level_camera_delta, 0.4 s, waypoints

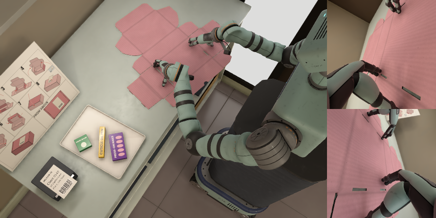R 204 1329 897, -2 95 32, -100 -3 3, 81, tips 12 -11 103, 18 89 104, 3 90 105. L 14 1329 734, -30 95 -7, 31 3 -95, 81, tips 12 10 103, 18 -89 104, 3 -90 105. Base. Camera 2162, 2 92 39, 100 -2 0

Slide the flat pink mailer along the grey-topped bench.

R487501471499485500500t502501501i500500500m500500500 L509503447500485501500t502501500 B500500500
